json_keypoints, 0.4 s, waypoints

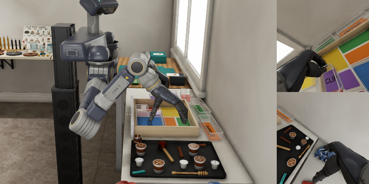R 350 -487 1069, 0 0 -100, 100 0 0, 96, tips 15 -12 123, 21 106 124, 4 106 125, -13 107 122, -28 104 102. L 408 244 921, 1 0 -100, -99 -11 -1, 0, tips 15 -41 124, 24 -52 126, 6 -54 125, -10 -43 56, -22 -42 51. Base. Camera 211 -1525 1531, 3 94 -33, 100 -2 2
{"right": {"points": [350.7, -487.4, 1189.2, 292.4, -487.2, 1069.4, 408.4, -487.3, 1069.1], "thumb": [14.9, -12.0, 123.1], "index": [21.1, 105.6, 124.2], "middle": [3.9, 106.3, 125.3], "ring": [-12.6, 106.7, 121.6], "little": [-28.2, 104.4, 102.2]}, "left": {"points": [406.8, 244.0, 1040.5, 398.0, 243.1, 920.4, 417.9, 245.3, 920.6], "thumb": [14.6, -41.5, 124.5], "index": [24.1, -51.8, 125.8], "middle": [5.9, -53.8, 125.3], "ring": [-10.4, -42.8, 56.1], "little": [-22.0, -42.0, 51.1]}, "base": [0.0, 0.0, 0.000]}

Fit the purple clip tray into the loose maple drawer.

{"right": {"points": [350.8, -487.8, 1188.9, 292.6, -487.6, 1069.0, 408.6, -487.6, 1068.9]}, "left": {"points": [409.6, 207.2, 1025.7, 400.7, 206.2, 905.7, 420.6, 208.6, 905.8], "thumb": [22.5, -83.5, 99.5], "index": [18.1, -30.4, 114.8], "middle": [4.2, -33.5, 113.0], "ring": [-9.7, -42.3, 55.9], "little": [-21.6, -42.0, 51.1]}, "base": [-0.2, 0.1, 0.000]}
